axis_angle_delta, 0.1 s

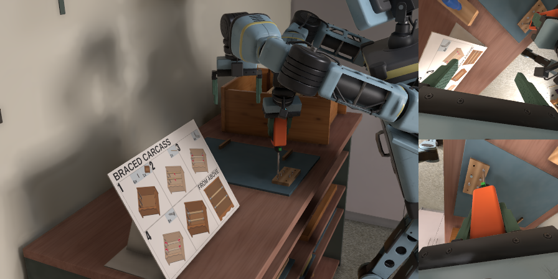R 412 -31 189, 10 -32 -94, 95 32 0, 42. L 524 117 335, -1 0 -100, -98 -19 1, 110. Base. Camera 318 1486 750, 19 -91 -36, -98 -20 -2

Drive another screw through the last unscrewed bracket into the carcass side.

right position: 0.0 0.0 -0.1; gripper: 3.2
left position: 0.0 0.0 0.0
base: 0.0 0.0 0.0
